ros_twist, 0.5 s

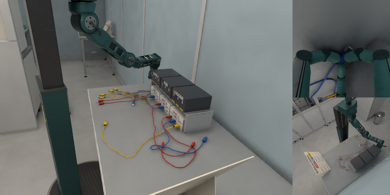R 618 109 7, 12 -32 -94, -5 -95 32, 16, tips 0 -12 135, 14 8 134, -18 10 135. Base. Camera -207 -1034 596, 48 76 -42, 85 -52 3

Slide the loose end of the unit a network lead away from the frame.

twist: {linear: {x: -0.003, y: 0.079, z: 0.003}, angular: {x: 0.00, y: 0.00, z: 0.00}}
gripper: {position: 0.007}
thumb: {thumb_x: 0.000, thumb_y: 0.006, thumb_z: -0.001}
index: {index_x: -0.009, index_y: -0.005, index_z: -0.004}
middle: {middle_x: 0.007, middle_y: -0.003, middle_z: -0.001}
cmd_vel: {linear: {x: 0.000, y: 0.000}, angular: {z: 0.000}}
